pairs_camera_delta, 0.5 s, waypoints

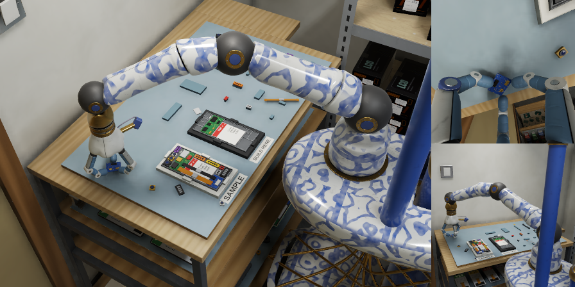R -263 66 1419, 3 67 74, 11 73 -67, 34, tips 0 -26 133, 21 12 133, -22 12 133. Base. Camera 1120, -3 -67 -74

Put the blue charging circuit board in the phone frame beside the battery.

position x=+111 y=-29 z=+10 rotation rx=+1.4 ry=+28.4 rz=+30.9 grip=-3 thumb thumb_x=+0 thumb_y=+0 thumb_z=+0 index index_x=-1 index_y=+0 index_z=+0 middle middle_x=+1 middle_y=-1 middle_z=+0 | base forward=+0 left=+0 turn_left=+0.0
